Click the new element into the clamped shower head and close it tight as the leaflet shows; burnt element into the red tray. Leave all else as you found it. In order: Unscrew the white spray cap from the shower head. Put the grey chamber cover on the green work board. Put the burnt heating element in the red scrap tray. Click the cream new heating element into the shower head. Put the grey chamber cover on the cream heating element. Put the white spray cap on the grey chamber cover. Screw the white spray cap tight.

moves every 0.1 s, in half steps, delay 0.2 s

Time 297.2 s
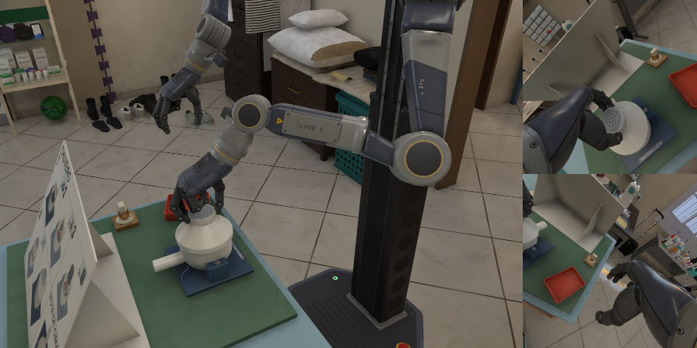C531 R447611500500600500412500453068t515506624i524588626m506588625r490540566l479539559e466532587 L466628428500600501589500545047t516486624i524424626m506423625r490458556l478458551e563593418

L507498504499394497500t503466491i497521495m499520494e402478527
L507498504499394497500t503467492i498520495m500519494e401470533
L506498506499394497500t502468492m501518494e403466541
L506496506499416497500t501469493i498519496
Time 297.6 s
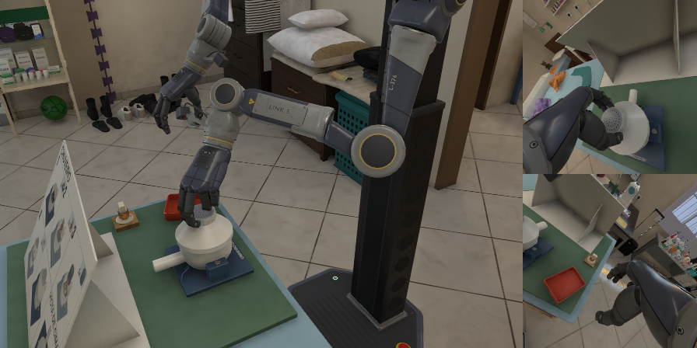C531 R447611500500600500412500453068t515506624i524588626m506588625r490540566l479539559e466532587 L466628427499600501528500596047t517486624i524424626m505424625r490457556l478458551e544590423

L505496507501452498500m500517495
L505496507501472498500t501470493i497518496
L506496506501478498500t502471494
L503496506501480498500
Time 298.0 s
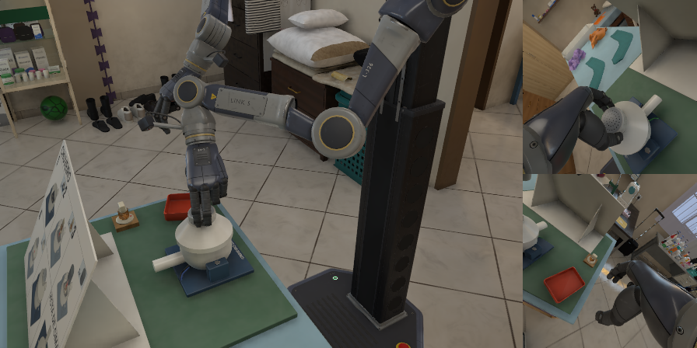C531 R447611500500600500412500453068t515506624i524588626m506588625r490540566l479539559e466532587 L467628427499600500475500597047t516486624i525424626m506423626r490457556l478458551e533586429

L501494507501482498500e484496530
L501494507501482498500t502470493e493508560
L502494505500480500500e496510572
L503496506500480500500t503469493i498519496m500518494e491502563
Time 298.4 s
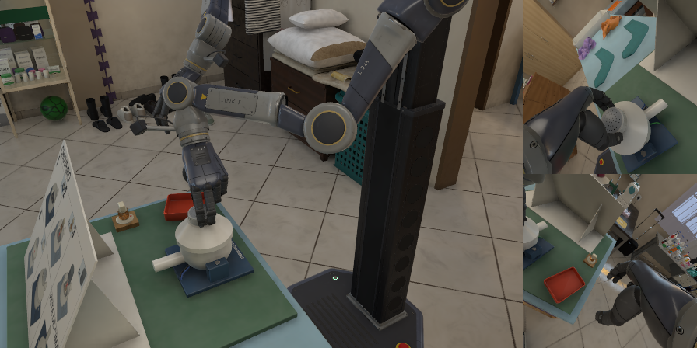C531 R447611500500600500412500453068t515506624i524588626m506588625r490540566l479539559e466532587 L467628427499600500460500592047t516486625i524424626m506423626r490457556l478458551e531586436

L503496506501480498500t503467492i498520495m499519494e487494550
L504494505501474498500e479486548
L503494504500462500500e468474556
L503494506500456500500e463466553
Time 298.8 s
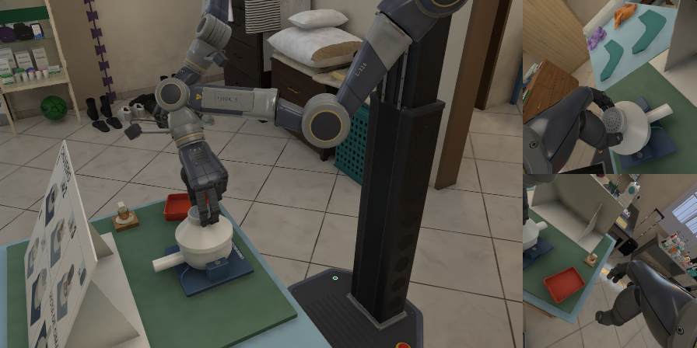C531 R447611500500600500412500453068t515506624i524588626m506588625r490540566l479539559e466532587 L467628427500600500445500584047t516486625i525424626m506424626r490457556l478458551e529586448

L503494506501470498500
L503494506
hold
Lt501468492i497519496
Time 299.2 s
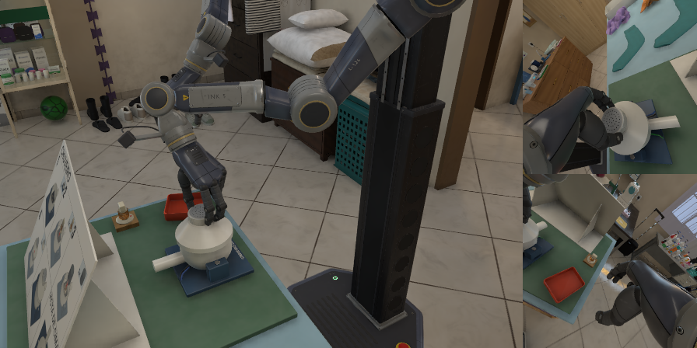C531 R447611500500600500412500453068t515506624i524588626m506588625r490540566l479539559e466532587 L467628427500600500426500567047t516486625i525424625m505424626r490457556l478458551e524581454

Lt501475495i498514497m500514496
L503496506500504500500t500492499i499505499m500505499
L503496506500506500500t500501500i500499500m500499500
L503498504501508498500t500502500i500498500m500498500
L503498504501510498500t499503500i500497500m500497500
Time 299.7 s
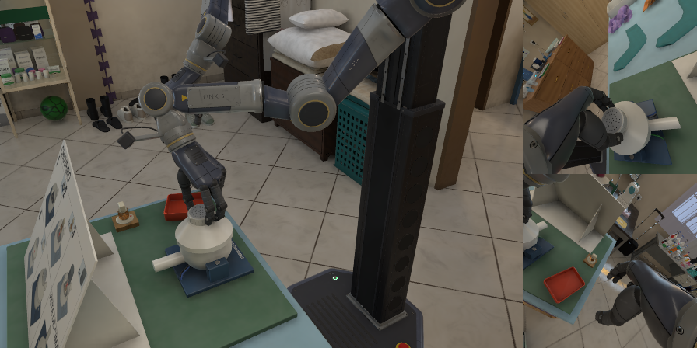C531 R447611500500600500412500453068t515506624i524588626m506588625r490540566l479539559e466532587 L467628427500600500427500568049t517487624i524423626m505423626r490457556l478458551e525582454

L504500502500512500500t499504500i500497500m500497500
L504500502500520500500t499505500i500493500m500493500r500502503l501502504
L504500500501544498500t499502500i499494500r500503504l500501503
L503500499500568500500i499497500m501497500r500501505l501502506
